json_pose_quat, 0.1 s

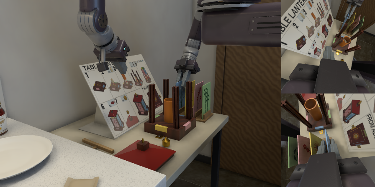R 466 -118 137, -19 60 -78, 96 27 -3, 19. L 424 223 258, 34 -63 -70, -88 -47 1, 0. Base. Camera -243 681 387, 75 -60 -26, -63 -78 -3
{"right": {"position": [0.466, -0.118, 0.137], "rotation": [0.273, -0.573, -0.749, -0.192], "gripper": 0.019}, "left": {"position": [0.424, 0.223, 0.258], "rotation": [0.201, 0.792, -0.471, 0.333], "gripper": 0.000}, "base": [0.000, 0.000, 0.000]}

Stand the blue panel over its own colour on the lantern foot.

{"right": {"rotation": [0.273, -0.573, -0.748, -0.193], "gripper": 0.000}}
